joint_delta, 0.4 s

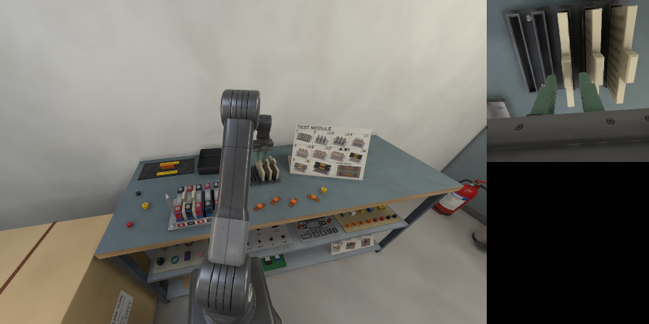R joints 19 50 61 0 69 -19, 623 -258 125, 0 0 -100, 1 -100 0, 28. Torso joints 530. Base. Head -11 38. Camera -83 -18 684, 77 -15 -62, -19 -98 0

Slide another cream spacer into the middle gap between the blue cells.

R498518506500475502500 B500500500
